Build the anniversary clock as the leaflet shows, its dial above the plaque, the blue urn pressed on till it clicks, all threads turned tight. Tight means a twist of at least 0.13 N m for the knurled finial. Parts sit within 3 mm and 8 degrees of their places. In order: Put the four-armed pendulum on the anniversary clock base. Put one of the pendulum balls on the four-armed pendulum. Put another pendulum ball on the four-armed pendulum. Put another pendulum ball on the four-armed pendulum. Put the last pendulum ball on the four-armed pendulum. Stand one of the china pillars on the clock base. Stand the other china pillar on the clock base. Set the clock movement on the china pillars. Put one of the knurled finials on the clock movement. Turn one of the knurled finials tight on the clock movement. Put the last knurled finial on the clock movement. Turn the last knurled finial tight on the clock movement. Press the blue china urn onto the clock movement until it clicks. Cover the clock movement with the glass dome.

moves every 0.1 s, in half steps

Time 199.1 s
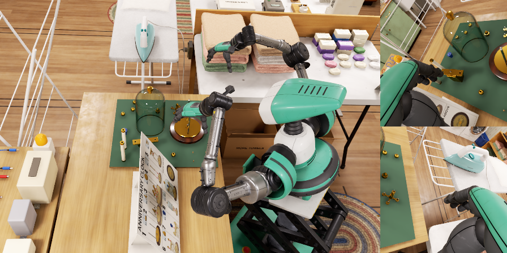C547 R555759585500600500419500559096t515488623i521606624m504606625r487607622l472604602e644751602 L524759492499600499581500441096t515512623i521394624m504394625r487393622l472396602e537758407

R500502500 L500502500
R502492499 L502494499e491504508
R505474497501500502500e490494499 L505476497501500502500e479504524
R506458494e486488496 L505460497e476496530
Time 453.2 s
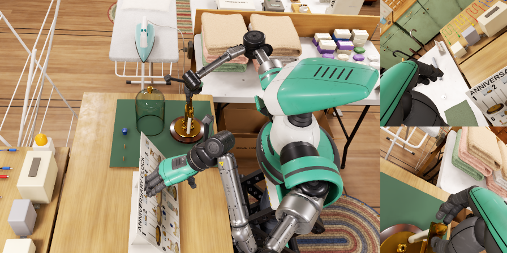C547 R522788559500600500515500599027t515526624i524568625m507568625r490541565l478539559e591727582 L506712390500600499600500504096t515512623i521394624m504394625r487393622l472396602e562724341

R504502502498388501500
R502502503501386502500e628508498
R501500502501388502500
R503502500498390501500e611504478
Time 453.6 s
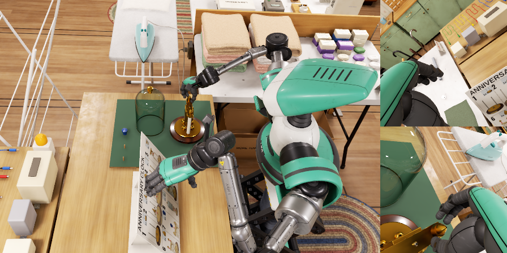C547 R523788559501600500429501571027t515526624i524568625m507568625r490540566l478539559e616728582 L506711390500600499600500504096t515512623i521394624m504394625r487393622l472396602e562724342

R504502502498396501500e587488478
R502502503498406504500e553462482
R501502504497414502500e520440491
R499502506498418501500
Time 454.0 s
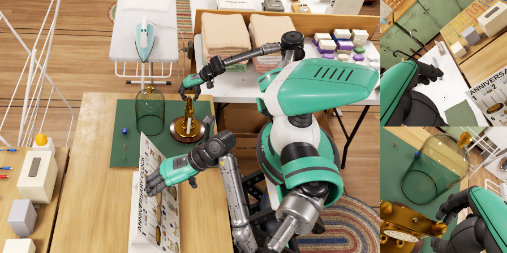C547 R523788559501600500400501506027t515526624i524568625m507568625r490540566l478539559e628721579 L506712390500600499600500504096t515512623i521394624m504394625r487393622l472396602e562724341

R499498506500424503500
R499500506500426503500
R500502503498420501500
R501502502498410501500
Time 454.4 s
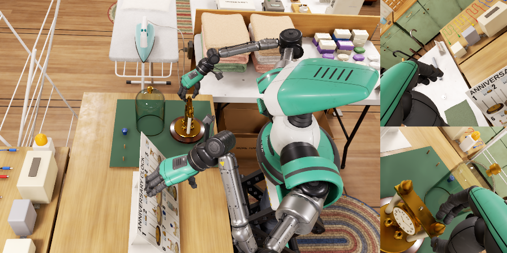C547 R523788559500600501409501458027t515526624i524568625m507568625r490540566l478539559e624721580 L506712390500600499600500504096t515512623i521394624m504394625r487393622l472396602e562724341

R500502500498402501500
R500502500498394501500
R500502500500388500500
R501504502500388500500
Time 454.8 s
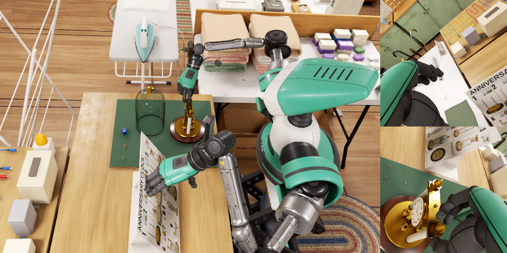C547 R523787559499600500462499407027t515526624i524568625m507568625r490540566l478539559e608725583 L506712390500600499600500504096t515512623i521394624m504394625r487393622l472396602e562724341

R501504502500388500500
R501502502502388499500
R501502502502386499500t500505500i500496500m500496500
R501504502502386499500i500495500m500495500
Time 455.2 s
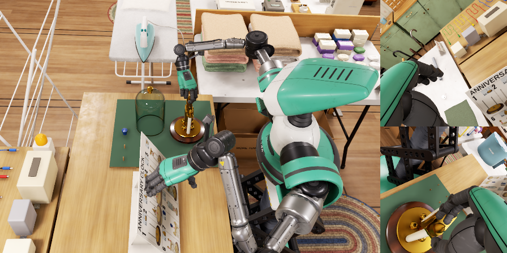C547 R523787559499600499553500415026t515526624i524567625m507567625r490540566l478539559e588727582 L506712390500600499600500504096t515512623i521394624m504394625r487393622l472396602e562724341

R501504502503406498500t500505500
R501502502503448498500t500505500i500495500m500495500
Ri499495500m500495500
Rt500499500i499500500m500495500
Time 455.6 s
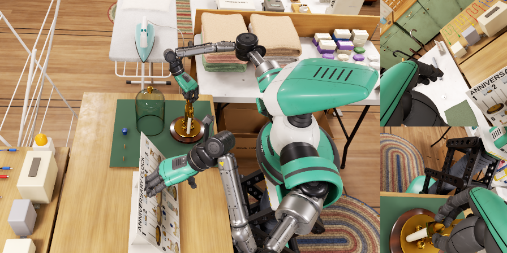C547 R522787559500600499584500446016t515531625i524562626m507561625r490540566l478539559e580729580 L506712390500600499600500504096t515512623i521394624m504394625r487393622l472396602e562724341

R503504505500516500500t500503499i499498499m500499499
R502506503500558500500t501510497i499495498m499497498r500500499l501500499
R502504503501592502500t502518495i499492498m499495497r500500497l501500497
R503502505500604500500t503519494i499491498m499493497
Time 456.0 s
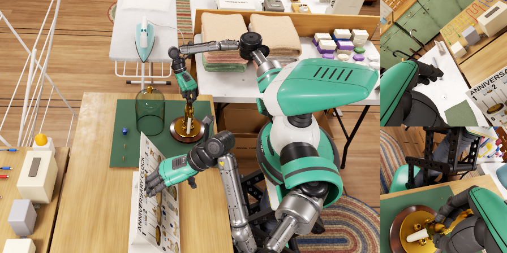C547 R523788559500600500559500419014t514532624i524562625m506560625r490540565l479539558e587728582 L506712390500600499600500504096t515512623i521394624m504394625r487393622l472396602e562724341

R502504503498608501500i499491497r500500497
R504504502498608501500i498490497r500500497l500500498e592492509 Le500502500
R504504502500608500500t505517495l500500498
R504504502498608501500r500500497l501501498
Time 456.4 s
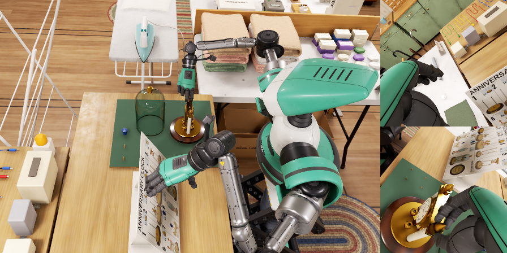C547 R523787559500600500493500400012t513533624i524561626m506559624r491540561l479539556e605726583 L506712390500600499600500504096t515512623i521394624m504394625r487393622l472396602e562724342

R504504502498606501500r500500497l501501498e595488489
R503504500498606501500
R503504500498602501500r499501498l500500498
R503504500498590501500
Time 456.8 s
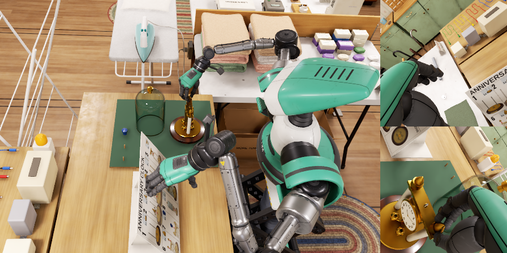C547 R523787560500600500419500441012t513534624i524562626m506558624r491540558l479540553e622722580 L506711390500600499600500504096t515512623i521394624m504394625r487393622l472396602e562724341

R500504500500578500500e535472487
R500504500500574500500t505516494i498489496r500501499l500501499
R502504499498574501500e508492494
R500504497498574501500
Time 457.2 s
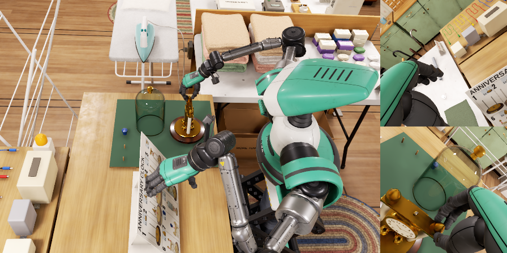C547 R523788559501600500400501494012t513533624i524561626m506558624r490541557l479541552e627717578 L506712390500600499600500504096t515512623i521394624m504394625r487393622l472396602e562724342

R500504497500578500500m500496499r500501499l500501499e487518506
R499504498501588502500
R497504500501596502500
R497504500501602502500t506517495r499502499
